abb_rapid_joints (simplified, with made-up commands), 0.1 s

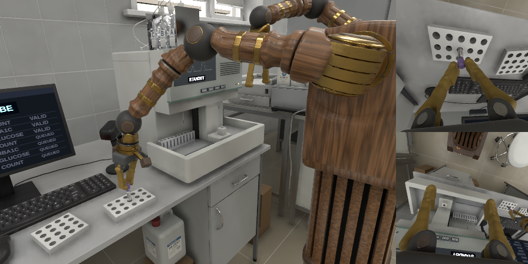R joints 128 12 74 103 125 76 -98, 365 11 371, 0 0 -100, 0 100 0, 100. L joints 106 10 -27 71 45 -31 -30, 552 472 92, 19 9 -98, -40 92 1, 13. Torso joints 427. Camera -90 770 478, 68 -66 -32, -71 -70 -4
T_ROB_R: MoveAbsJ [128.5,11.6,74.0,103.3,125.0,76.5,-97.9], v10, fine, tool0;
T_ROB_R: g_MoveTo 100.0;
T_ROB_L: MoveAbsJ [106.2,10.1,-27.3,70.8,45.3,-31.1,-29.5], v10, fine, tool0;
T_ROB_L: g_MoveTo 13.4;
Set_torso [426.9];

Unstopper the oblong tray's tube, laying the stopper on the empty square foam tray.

T_ROB_R: MoveAbsJ [128.4,10.8,73.7,103.6,123.2,75.0,-97.7], v40, fine, tool0;
T_ROB_R: g_MoveTo 96.0;
T_ROB_L: MoveAbsJ [107.8,9.4,-28.2,72.1,45.7,-31.8,-29.9], v80, fine, tool0;
T_ROB_L: g_MoveTo 0.0;
